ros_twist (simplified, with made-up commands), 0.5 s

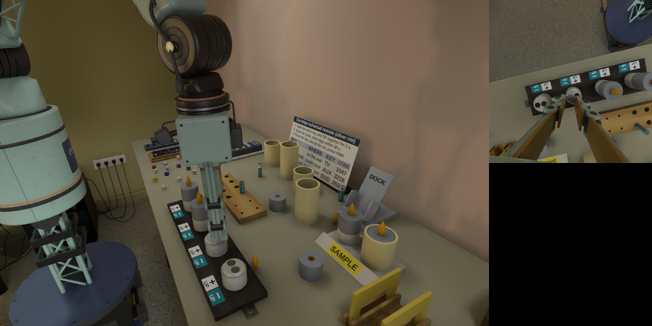R 458 -701 85, 0 0 -100, 37 93 0, 25. Base. Camera 324 -1138 430, 38 82 -42, 89 -44 -6

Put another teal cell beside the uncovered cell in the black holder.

twist: {linear: {x: 0.090, y: 0.098, z: 0.115}, angular: {x: 0.00, y: 0.00, z: 0.46}}
gripper: {position: 0.030}
cmd_vel: {linear: {x: 0.000, y: 0.000}, angular: {z: 0.000}}
